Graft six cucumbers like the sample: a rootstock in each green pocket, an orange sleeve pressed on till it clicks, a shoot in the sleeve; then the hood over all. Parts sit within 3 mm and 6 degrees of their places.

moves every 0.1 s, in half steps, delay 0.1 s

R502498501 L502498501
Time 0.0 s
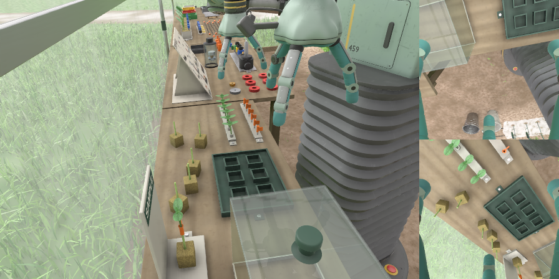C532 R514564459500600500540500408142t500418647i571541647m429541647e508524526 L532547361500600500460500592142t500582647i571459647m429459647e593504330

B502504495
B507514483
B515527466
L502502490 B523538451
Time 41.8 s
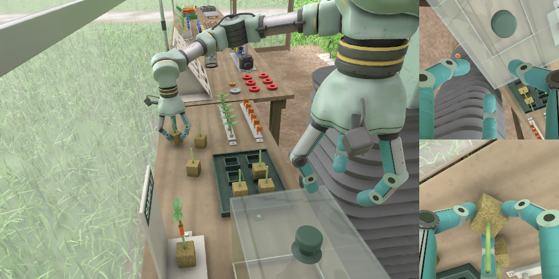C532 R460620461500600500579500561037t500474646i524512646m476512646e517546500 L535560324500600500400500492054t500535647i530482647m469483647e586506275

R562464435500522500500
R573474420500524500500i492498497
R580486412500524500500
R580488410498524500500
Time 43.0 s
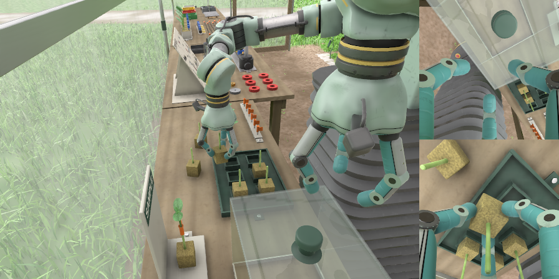C532 R498611418499600500597501523037t500475646i524512646m476512646e513546486 L535561324500600500400500492054t500535647i530482647m469483647e586506275

R546516450500520500500
R526524474500516500500
R511520493
hold
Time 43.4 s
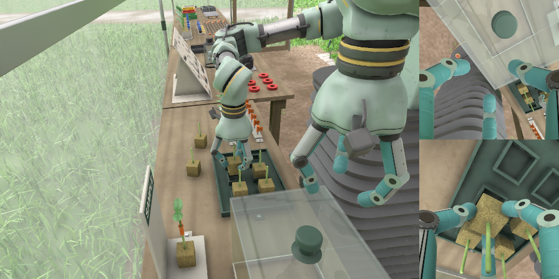C532 R507614407500600500599500510037t500475646i524512646m476512646e512551477 L535561324500600500400500492054t500535647i530482647m469483647e586506275

hold
hold
hold
R504504500500502500500m507498498
R504512502500504500500
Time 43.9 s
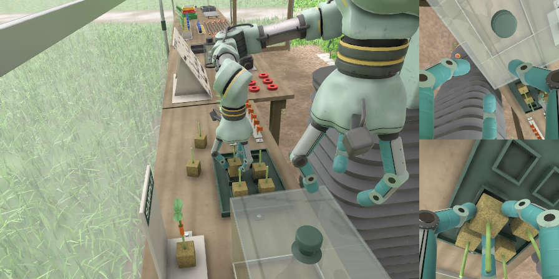C532 R507615407500600500600500509037t500475646i524512646m476512646e513552477 L535561324500600500400500492054t500535647i530482647m469483647e586506275

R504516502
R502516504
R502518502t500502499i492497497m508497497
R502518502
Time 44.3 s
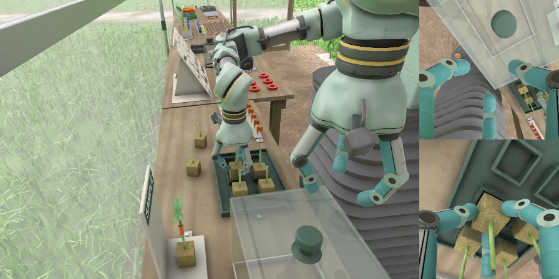C532 R508618407500600500600500507036t500476645i524512646m476512646e513554477 L535561324500600500400500492054t500535647i530482647m469483647e586506275

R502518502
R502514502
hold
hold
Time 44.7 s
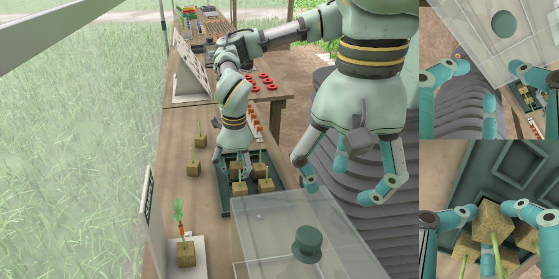C532 R508622407500600500600500507034t500477645i524510646m476511646e514556477 L535561324500600500400500492054t500535647i530482647m469483647e586506275

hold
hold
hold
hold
